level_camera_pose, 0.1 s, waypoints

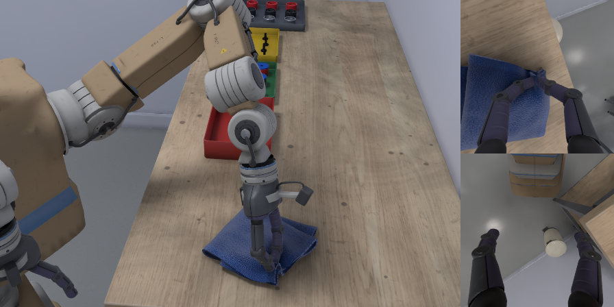R -301 636 487, 0 100 0, 78 0 63, 126, tips 0 -74 146, 0 74 147. L 68 665 619, 14 93 -33, -45 -24 -86, 3, tips 0 8 145, 0 -11 145. Camera 1603, 0 58 81, 100 0 0
R425659372500600500578500563126t500500500i500500500 L517666405514593467455476414003t500500500i500500500

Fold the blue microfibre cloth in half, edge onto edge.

L517666405514593467455476414028t500516501i500489502
